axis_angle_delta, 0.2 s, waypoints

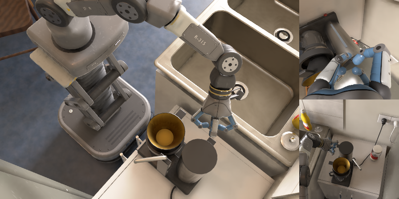R 577 26 1036, 37 -52 -77, 35 -69 63, 6, tips 0 0 123, 19 0 91, 0 19 91, -19 0 91. Camera 596 -265 1872, -25 28 -93, 76 66 0

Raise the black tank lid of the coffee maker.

position: 0.7 0.1 -0.9; rotation: -0.29 -0.95 0.11 0.5; gripper: 0.6; thumb: 0.0 0.1 0.0; index: 0.0 0.0 0.1; middle: 0.0 0.0 0.0; ring: 0.0 0.0 0.1
